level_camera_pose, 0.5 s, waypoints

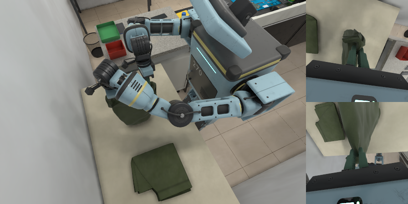R -46 649 457, 9 97 -25, -35 26 90, 11. L -214 644 395, -16 98 13, -33 -18 93, 7. Base. Camera 1041, -3 88 48, 100 3 0
R489662364509597475465526590011 L447661349484598513467482593007 B500500500

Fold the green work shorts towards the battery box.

R488662364509597476466526590006 L446660349484598513467482593005 B500463500
